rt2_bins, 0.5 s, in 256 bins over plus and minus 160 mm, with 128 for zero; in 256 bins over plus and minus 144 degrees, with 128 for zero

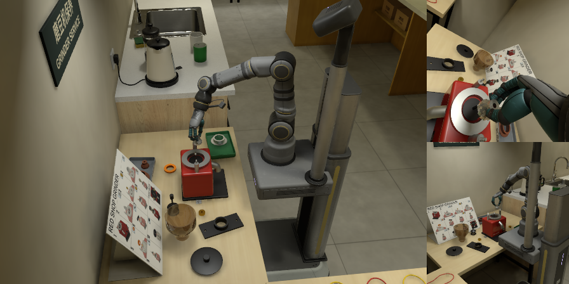R 404 -13 264, -1 0 -100, 61 79 -1, 16, tips 13 23 104, 20 51 105, 5 53 105. Base. Camera 433 1270 1252, -6 -78 -62, -100 8 -1

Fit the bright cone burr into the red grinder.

0 131 133 116 128 128 129 250 128 128 128 128 128 128 128 128 128 128 128 128
